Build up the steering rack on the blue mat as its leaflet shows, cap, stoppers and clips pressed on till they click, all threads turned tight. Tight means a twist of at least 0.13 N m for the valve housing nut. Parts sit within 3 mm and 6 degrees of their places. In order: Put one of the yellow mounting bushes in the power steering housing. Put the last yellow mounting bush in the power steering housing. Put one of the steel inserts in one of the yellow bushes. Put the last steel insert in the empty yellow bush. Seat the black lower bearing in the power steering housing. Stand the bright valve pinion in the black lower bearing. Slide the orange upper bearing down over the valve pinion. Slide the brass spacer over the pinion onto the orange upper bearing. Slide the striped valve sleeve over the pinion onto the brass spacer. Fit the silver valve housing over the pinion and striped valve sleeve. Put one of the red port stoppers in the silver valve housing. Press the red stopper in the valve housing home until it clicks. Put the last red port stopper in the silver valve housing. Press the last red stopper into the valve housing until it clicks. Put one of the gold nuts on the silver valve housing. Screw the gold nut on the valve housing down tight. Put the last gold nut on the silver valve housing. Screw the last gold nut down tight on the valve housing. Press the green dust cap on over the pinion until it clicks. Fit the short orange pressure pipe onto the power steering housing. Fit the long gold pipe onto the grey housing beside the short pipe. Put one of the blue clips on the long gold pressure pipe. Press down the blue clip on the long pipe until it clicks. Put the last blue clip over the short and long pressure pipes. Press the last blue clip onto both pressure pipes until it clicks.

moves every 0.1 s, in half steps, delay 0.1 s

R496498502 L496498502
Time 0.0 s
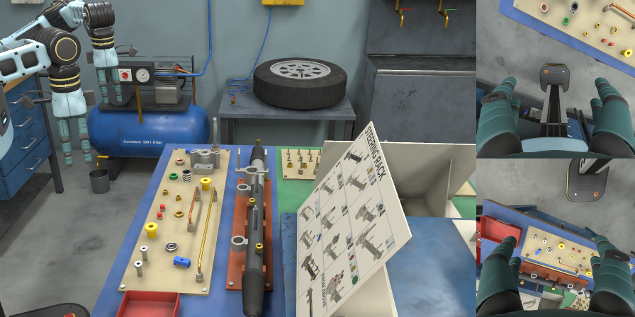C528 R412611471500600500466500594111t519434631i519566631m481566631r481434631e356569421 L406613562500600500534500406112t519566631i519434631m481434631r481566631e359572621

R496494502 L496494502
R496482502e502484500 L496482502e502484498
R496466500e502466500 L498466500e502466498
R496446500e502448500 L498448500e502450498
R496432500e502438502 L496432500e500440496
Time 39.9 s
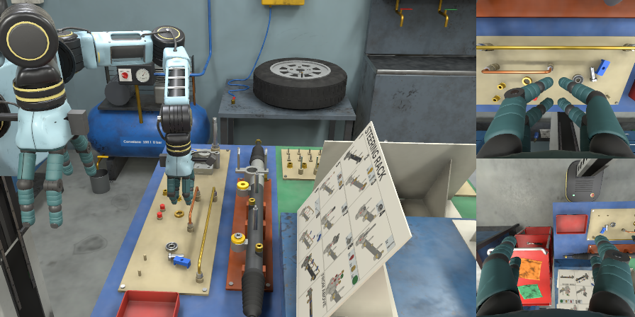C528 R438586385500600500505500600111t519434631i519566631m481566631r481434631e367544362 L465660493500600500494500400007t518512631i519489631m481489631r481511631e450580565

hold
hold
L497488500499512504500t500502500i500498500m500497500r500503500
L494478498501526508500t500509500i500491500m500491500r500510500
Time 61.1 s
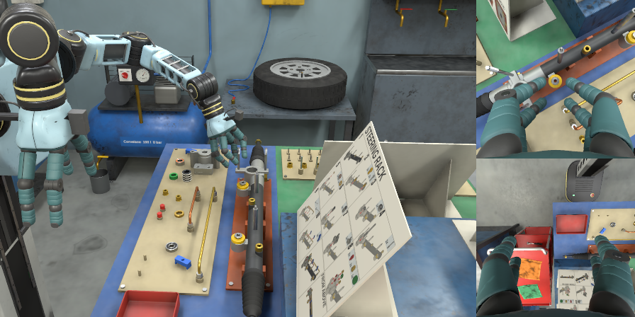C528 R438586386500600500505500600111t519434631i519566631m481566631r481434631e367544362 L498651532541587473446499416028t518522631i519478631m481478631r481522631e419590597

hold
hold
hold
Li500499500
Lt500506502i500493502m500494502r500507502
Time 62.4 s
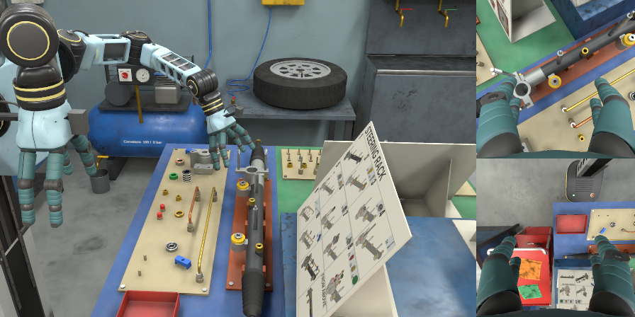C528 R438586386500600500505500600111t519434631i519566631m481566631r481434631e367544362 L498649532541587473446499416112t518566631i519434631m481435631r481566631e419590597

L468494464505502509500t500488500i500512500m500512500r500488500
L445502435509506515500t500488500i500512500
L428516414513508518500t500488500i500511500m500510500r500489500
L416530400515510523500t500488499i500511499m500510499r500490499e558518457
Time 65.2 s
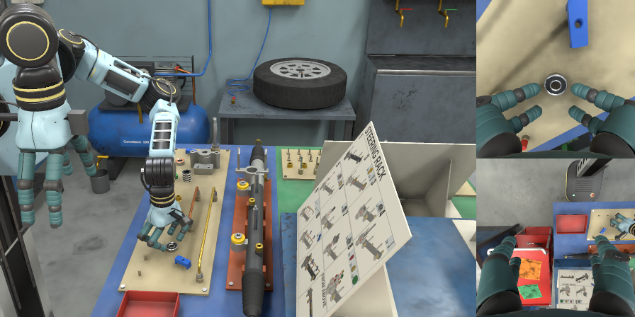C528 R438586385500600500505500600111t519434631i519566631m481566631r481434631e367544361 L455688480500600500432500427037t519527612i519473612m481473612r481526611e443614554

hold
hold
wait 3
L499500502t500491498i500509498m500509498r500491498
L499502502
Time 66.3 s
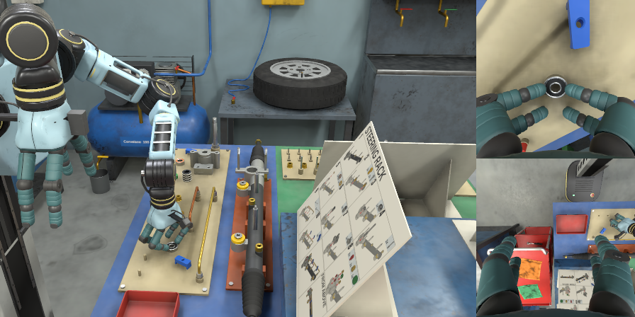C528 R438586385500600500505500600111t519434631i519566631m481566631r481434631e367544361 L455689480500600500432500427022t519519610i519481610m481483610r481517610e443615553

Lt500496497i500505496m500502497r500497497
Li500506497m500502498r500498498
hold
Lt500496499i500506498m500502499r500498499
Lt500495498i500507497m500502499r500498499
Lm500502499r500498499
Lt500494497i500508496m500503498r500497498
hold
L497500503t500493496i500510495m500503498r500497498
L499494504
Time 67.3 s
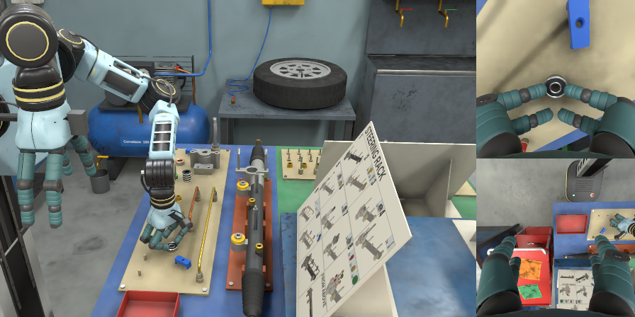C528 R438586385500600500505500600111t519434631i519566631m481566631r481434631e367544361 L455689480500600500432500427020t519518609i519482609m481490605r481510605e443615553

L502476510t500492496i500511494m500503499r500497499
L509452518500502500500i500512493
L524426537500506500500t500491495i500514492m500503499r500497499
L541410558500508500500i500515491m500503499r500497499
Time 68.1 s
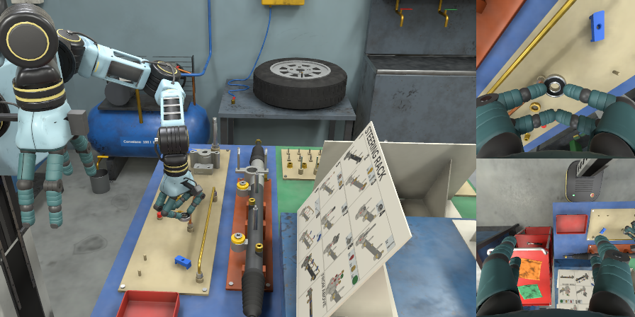C528 R438586385500600500505500600111t519434631i519566631m481566631r481434631e367544361 L464671493501600500427500431019t519517609i519481611m481493604r481506604e444605565

L574422603502514501500
L576426607502516501500
L577432608500516500500
L576436610500516500500
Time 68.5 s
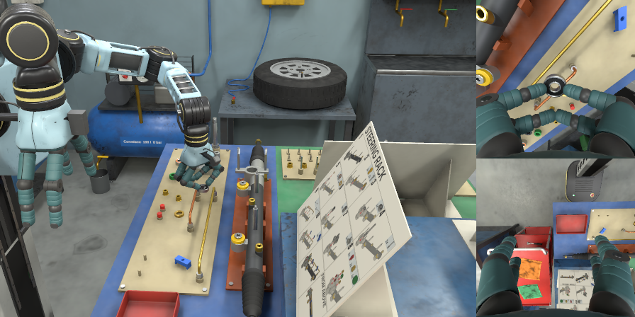C528 R438586385500600500505500600111t519434631i519566631m481566631r481434631e367544361 L476659509500600500422500438019t519517609i519481611m481493604r481506604e441597576

L579442609500516500500
L579446612500516500500
L581454614500518500500
L582460615501518498500
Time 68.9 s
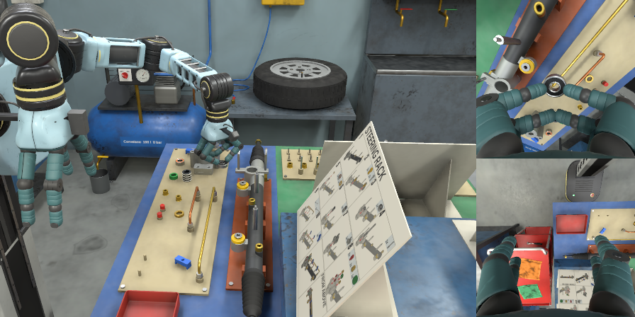C528 R438586385500600500505500600111t519434631i519566631m481566631r481434631e367544361 L488650526500600499417499445020t519517609i519481611m481493604r481506604e438591583

L584472616501518498500
L582488615501516498500t500492496i500515489
L574520606501516498500
L564552593501514498500
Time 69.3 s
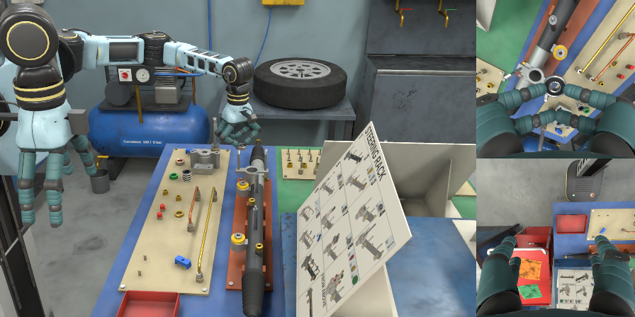C528 R438586386500600500505500600111t519434631i519566631m481566631r481434631e367544361 L502646543499600499412499453020t519517609i519481611m481493604r481506604e437588584

L543588565
L524612537
L507610516
L499594504
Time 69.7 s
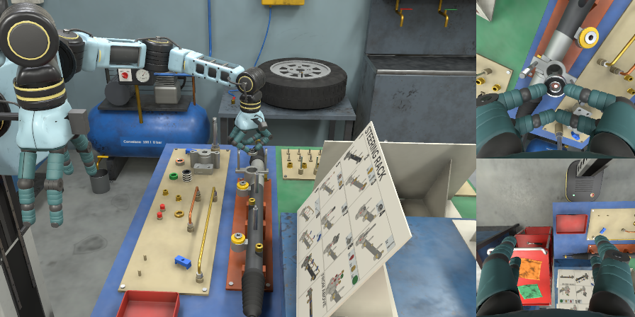C528 R439586386500600500505500600111t519434631i519566631m481566631r481434631e367544362 L509657553499600499410499457020t519517610i519482610m481493604r481506604e438591582

L497560500
L496532499
L497512500501500498500
hold
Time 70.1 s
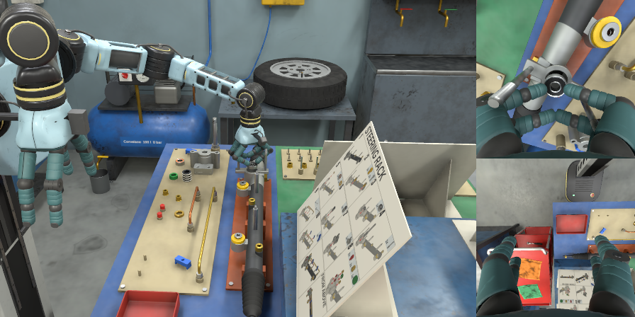C528 R438586386500600500505500600111t519434631i519566631m481566631r481434631e367544362 L509669554500600499409499458020t519517610i519482610m481493604r481506604e439595579

hold
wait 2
L497500497
L497502495
L497506495
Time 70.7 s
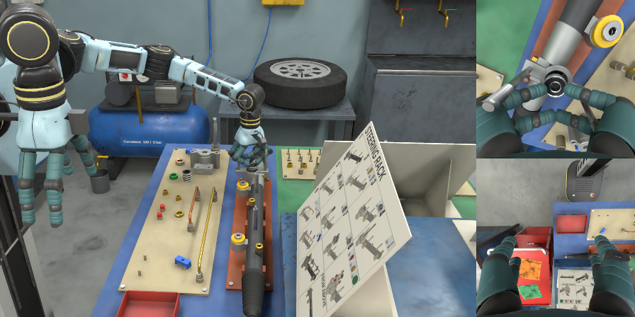C528 R438586386500600500505500600111t519434631i519566631m481566631r481434631e367544361 L509669554500600500409500458020t519517610i519482610m481493604r481506604e439596579

L497510497
L497512500
L497510500
L497508500
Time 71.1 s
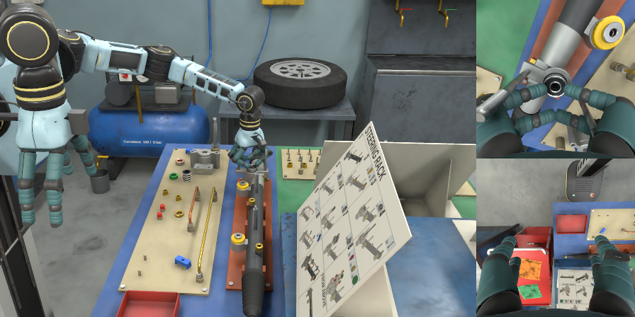C528 R438586385500600500505500600111t519434631i519566631m481566631r481434631e367544361 L509671553500600500409500457020t519517610i519482610m481493604r481506604e439596579

hold
hold
hold
Li500514490
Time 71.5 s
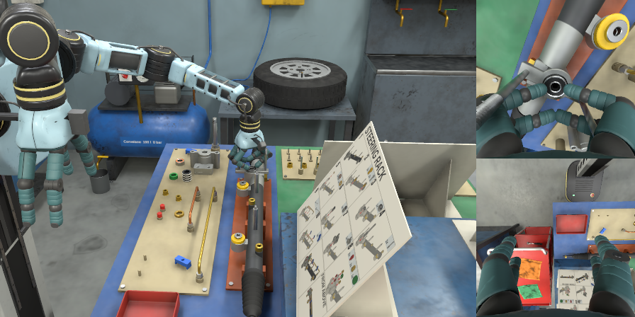C528 R438586386500600500505500600111t519434631i519566631m481566631r481434631e367544361 L509672553500600500409500458020t519517610i519482610m481493604r481506604e439597578

L498498499t500496498i500507496m500501500r500499500
L498492499t500501500i500499500m500499500r500501500
L498474499t500503500i500497500m500498500r500502500
L498456499t500505500i500495500m500496500r500504500
L497458500t500505500i500494500m500489502r500511502
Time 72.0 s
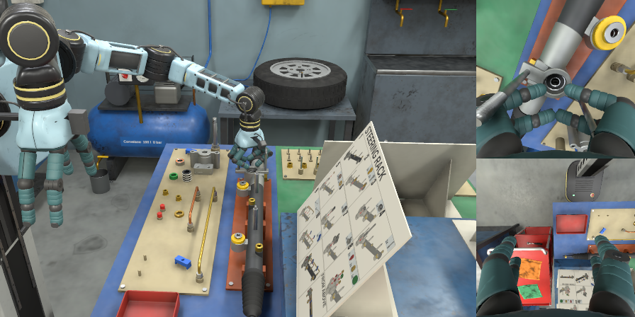C528 R439586386500600500505500600111t519434631i519566631m481566631r481434631e367544361 L509671553500600500409500458021t519518610i519481610m481492605r481507605e439596579

Li500498499m500488503r500512503
Lt500501499m500490503r500511503
Lm500493502
Lm500496502r500504502
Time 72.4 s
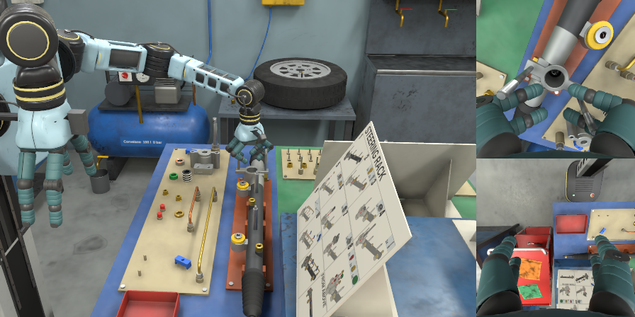C528 R438586386500600500505500600111t519434631i519566631m481566631r481434631e367544361 L509666553500600500409500458029t519523609i519477609m481481607r481519607e439594580

hold
hold
Lt500505507i500495507m500494507r500506507
Lt500518518i500482518m500481518r500519518
Lt500532521i500466521m500466521r500534521
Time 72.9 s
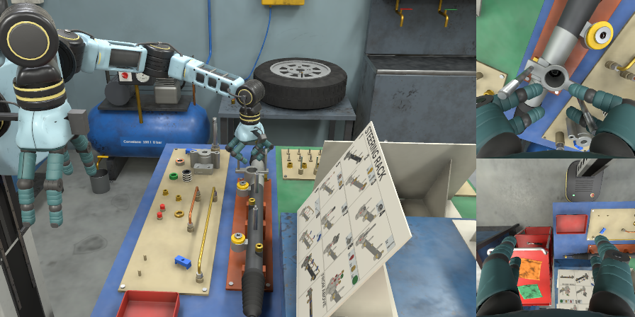C528 R438586386500600500505500600111t519434631i519566631m481566631r481434631e367544361 L509666553500600500409500458034t519525613i519475612m481476612r481524612e439594580

Lt500535515i500466516m500466517r500535517
Li500472506m500471507r500529507
Lt500514500m500484501r500516501
hold
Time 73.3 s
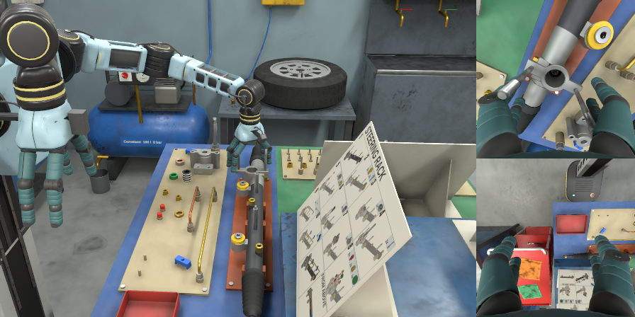C528 R438586386500600500505500600111t519434631i519566631m481566631r481434631e367544361 L509666553500600500409500458108t519562632i519439631m481438632r481562632e439594580

Li500497500
L497496503t500495500i500507500m500506500r500494500
L492476509t500488500i500513500m500512500r500488500
L485452522500498500500t500488500i500512500r500488500
L471432549500494500500t500489500i500511500m500511500r500489500
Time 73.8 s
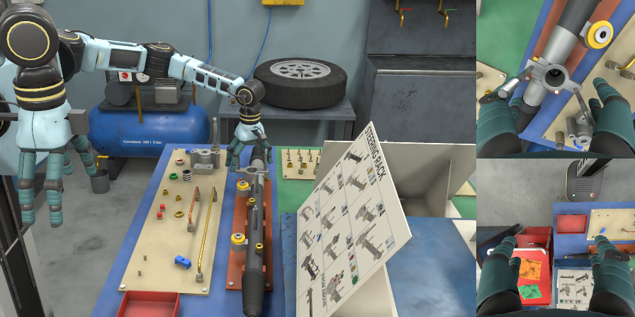C528 R438586385500600500505500600111t519434631i519566631m481566631r481434631e367544361 L509665553500600500409500458104t519561631i519440631m481439632r481561632e439594580

L453424578500492500500t500489500i500512500m500511500r500489500
L440428603500488500500t500488500i500512500m500511500r500489500
L430438616500488500500t500489500i500511500m500511500r500489500
L427450623500486500500t500489500i500511500m500510500r500489500
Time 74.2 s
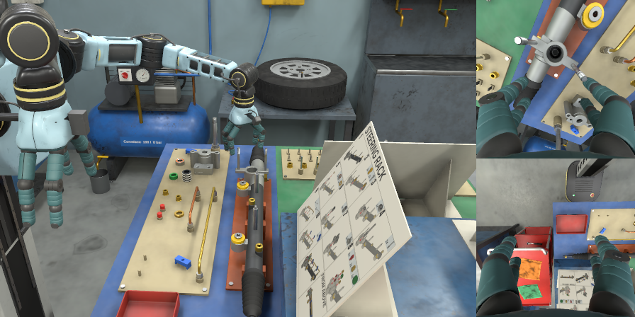C528 R439586385500600500505500600111t519434631i519566631m481566631r481434631e367544361 L503655563501600500411501454076t519546631i519454631m481453632r481547631e431589589

L424458626499486502500t500488500i500512500m500511500r500489500
L423466628500486503500t500488500i500512500m500511500r500489500
L422470629500486503500t500488500i500512500m500511500r500488500
L422476629502486501500t500489500i500512500m500512500r500488500
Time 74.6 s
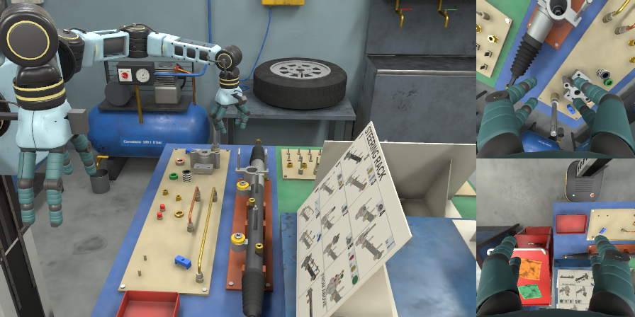C528 R438586386500600500505500600111t519434631i519566631m481566631r481434631e367544361 L492647582501600500415501448049t519532631i519467631m481465632r481535632e417585599

L424482626502486501500t500494500i500506500m500511500r500489500
L435492607500488500500t500496500i500506500m500506500r500494500
L448500584500490500500t500498499i500503499m500503499r500497499
L467502553t500499500i500502500m500503500r500498500
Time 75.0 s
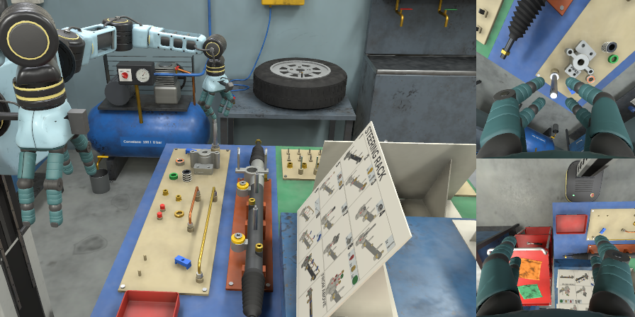C528 R438586386500600500505500600111t519434631i519566631m481566631r481434631e367544361 L481645602501600500419500442030t519522631i519476631m481476632r481523632e405581604

Li500501500
L492500509m500502500r500499500
hold
hold
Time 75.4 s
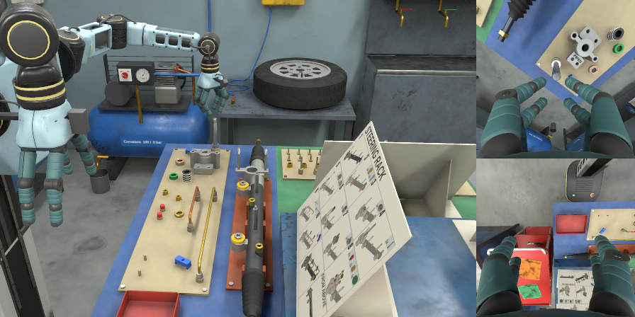C528 R438586386500600500505500600111t519434631i519566631m481566631r481434631e367544361 L477645608501600500420500440027t519521631i519478631m481479632r481521631e401580605

hold
hold
L498514499
L498530499502500501500
L498540499
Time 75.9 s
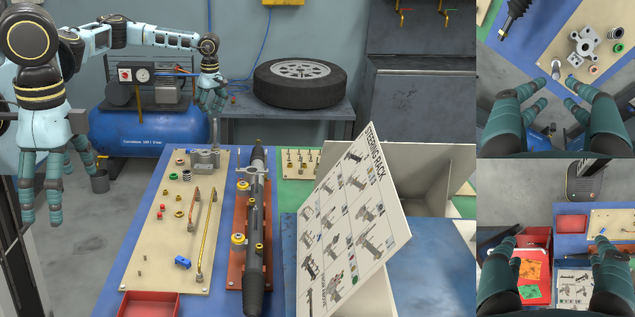C528 R438586386500600500505500600111t519434631i519566631m481566631r481434631e367544361 L477645608500600500420500440027t519521631i519479631m481479631r481521631e401580605

L497538497
L497526497
hold
hold
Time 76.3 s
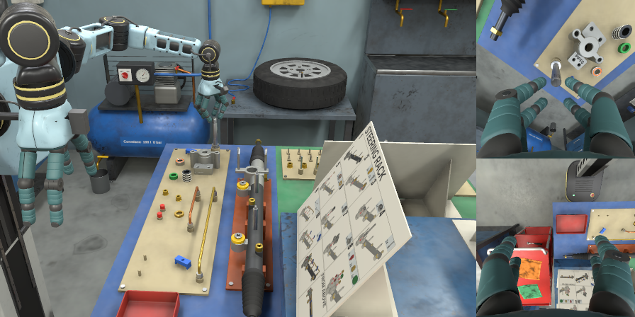C528 R439586386500600500505500600111t519434631i519566631m481566631r481434631e367544361 L477651608500600500420500440027t519521631i519479631m481479631r481521631e402581605

hold
hold
L498500499t500494500i500505500m500506500r500495500
hold
Lt500494500i500505500r500495500
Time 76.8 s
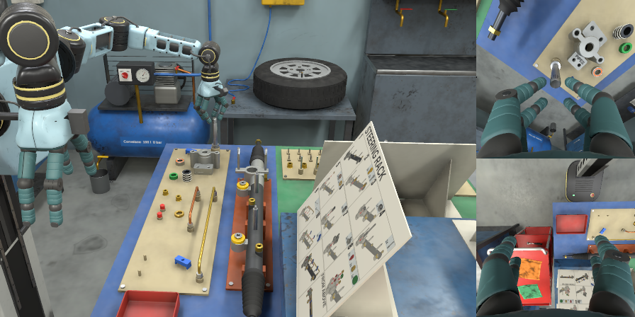C528 R438586386500600500505500600111t519434631i519566631m481566631r481434631e367544361 L477652608500600500420500440025t519520631i519479631m481480631r481520631e402581605

L497500500t500494500i500505500m500506500r500495500
Lt500494500i500505500m500506500r500495500
Lt500499500i500503500r500495500
Lt500495498i500508497m500506498r500494498
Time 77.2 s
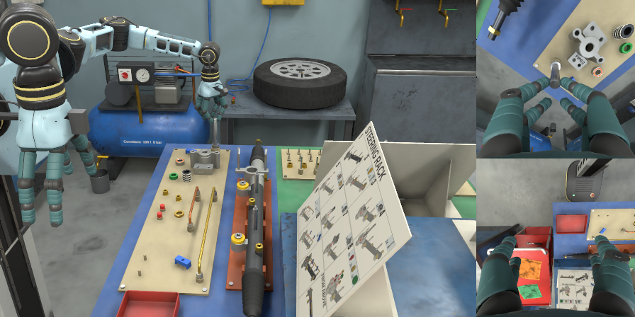C528 R438586386500600500505500600111t519434631i519566631m481566631r481434631e367544361 L477652608500600500420500440013t519513632i519484632m481487631r481514631e402581605

Lt500488494i500520491m500516492r500484492
Lt500481490i500529484m500524485r500476485
Lt500480489i500530483m500522485r500478486
L498496499i500530483m500521486r500479487
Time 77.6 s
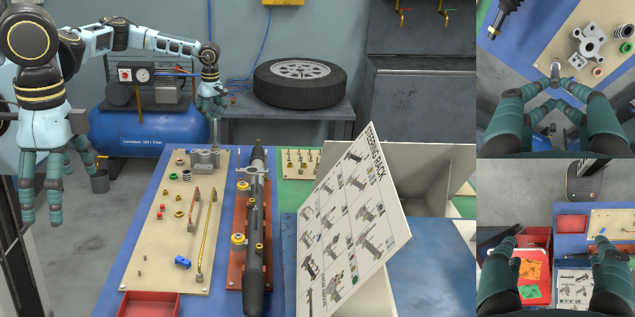C528 R438586386500600500505500600111t519434631i519566631m481566631r481434631e367544361 L477652608500600500420500440010t519512631i519486631m481495628r481506628e402581605

L498492499i500531482
L498476499r500479487
L498456499
L497438497
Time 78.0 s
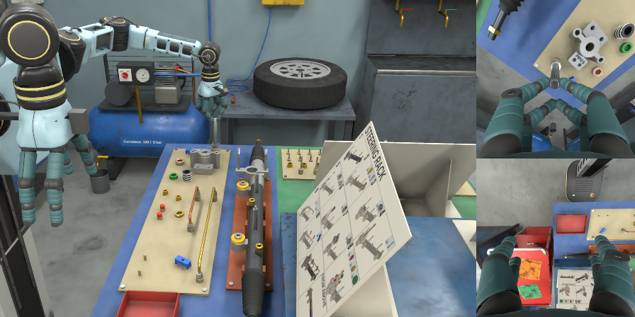C528 R439586386500600500505500600111t519434631i519566631m481566631r481434631e367544361 L477652608500600501420500440010t519511630i519486631m481496628r481506628e402581605

L498426493
L506422479
L518424461
L537436432
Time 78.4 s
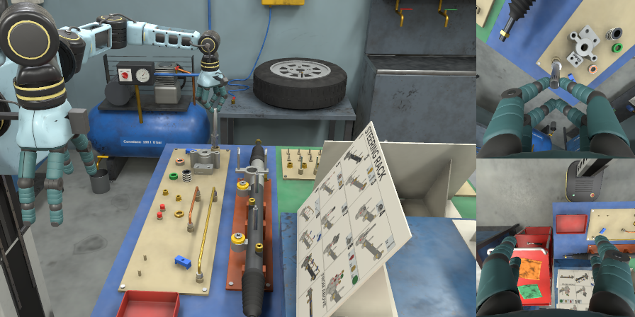C528 R438586386500600500505500600111t519434631i519566631m481566631r481434631e367544361 L477643608500600501420500440009t519511630i519486631m481496628r481506628e401579605

L550450406
L560462390e570508480
L564472382e579506471
L565478378
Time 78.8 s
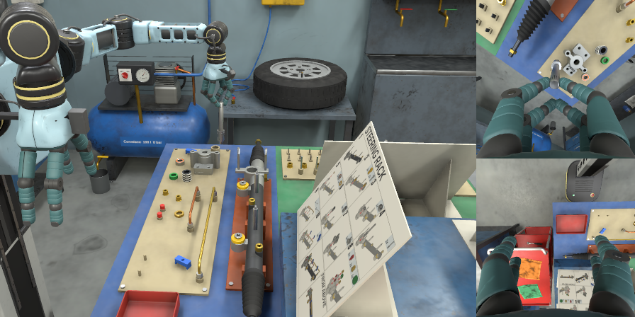C528 R439586386500600500505500600111t519434631i519566631m481566631r481434631e367544362 L484634596500600501420500440009t519511630i519486631m481496628r481506628e408580603

L563484376
L563488376
L563494376
L564498379
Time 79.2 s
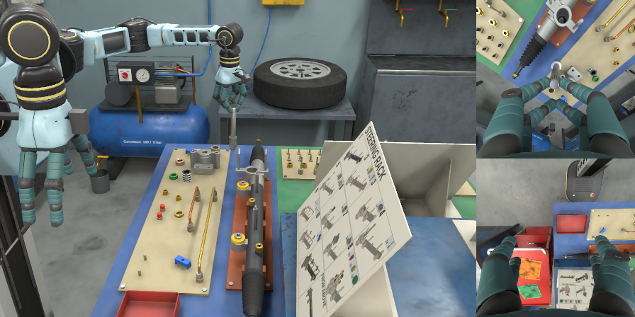C528 R439586386500600500505500600111t519434631i519566631m481566631r481434631e367544362 L495631577499600501420500440009t519511630i519486631m481496628r481506628e421581597

L561502382
L552506400
L539510423
L523508452
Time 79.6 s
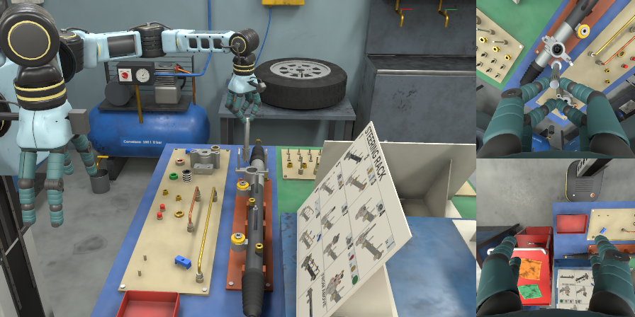C528 R439586386500600500505500600111t519434631i519566631m481566631r481434631e367544362 L505632559499600501420500440009t519511630i519486631m481496628r481506628e435583587

hold
hold
hold
hold
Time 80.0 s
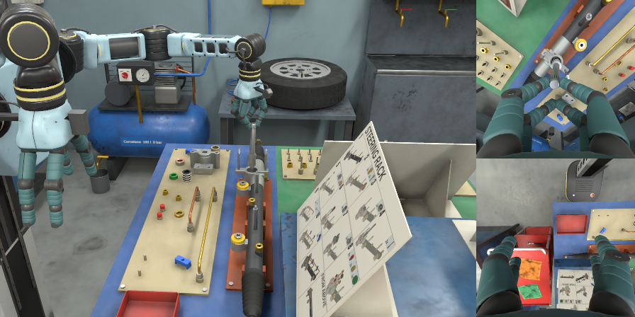C528 R439586386500600500505500600111t519434631i519566631m481566631r481434631e367544362 L508633553499600501420500440009t519511630i519486631m481496628r481506628e438584583

hold
hold
L494498498501500496500
L493498497503500493500
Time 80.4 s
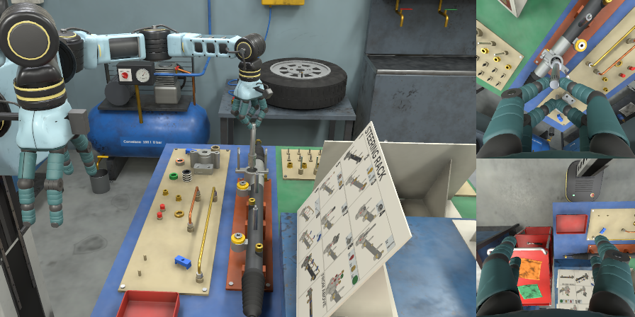C528 R439586386500600500505500600111t519434631i519566631m481566631r481434631e367544362 L508633553500600501420500440009t519511630i519486631m481496628r481506628e438584583

L493502497
L494506498
L496510499
L497512500
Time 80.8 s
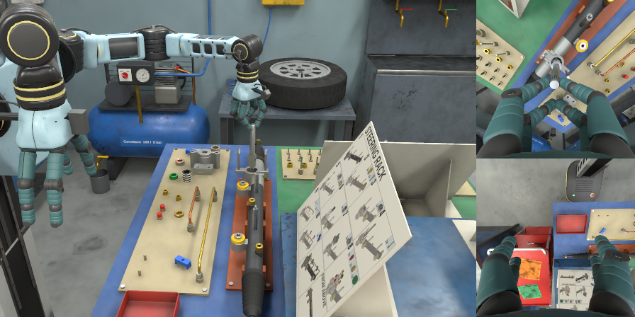C528 R438586386500600500505500600111t519434631i519566631m481566631r481434631e367544362 L508634552503600502420503440009t519511630i519486631m481496628r481506628e437584584

L497514500
L497514500
L497514500
L497512500t500482491i500532481
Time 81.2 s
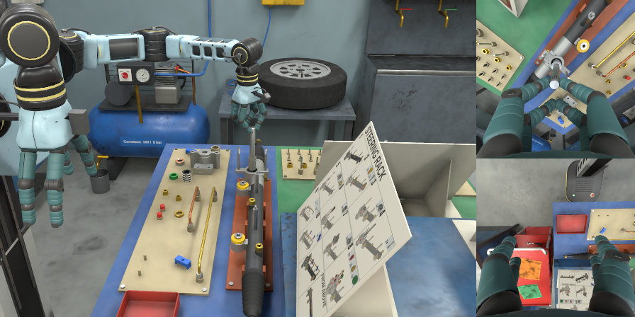C528 R439586386500600500505500600111t519434631i519566631m481566631r481434631e367544362 L508636552503600502420504440009t519511630i519486631m481496628r481506628e437585585

L497512500
L497512500
L497512500
L497512500
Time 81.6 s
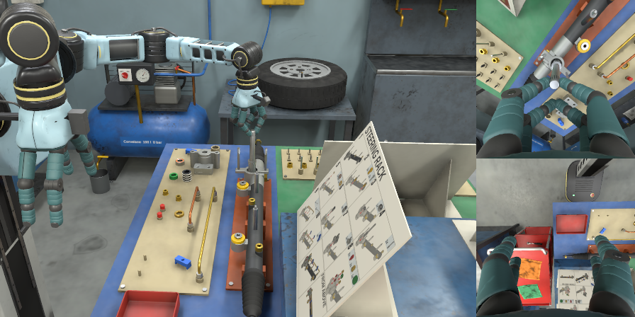C528 R439586386500600500505500600111t519434631i519566631m481566631r481434631e367544362 L508639552503600502420503440009t519511630i519486631m481496628r481506628e437586584

L497514500
L497514500
L497514500
L497512500
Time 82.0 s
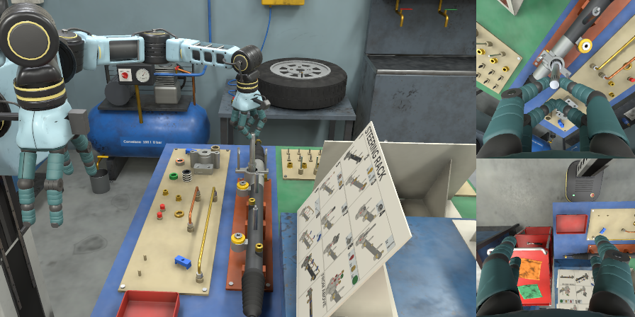C528 R439586386500600500505500600111t519434631i519566631m481566631r481434631e367544362 L508641552503600502420504440009t519511630i519486631m481496628r481506628e437587584

L497512500
L497512500
L496512499
L496512499
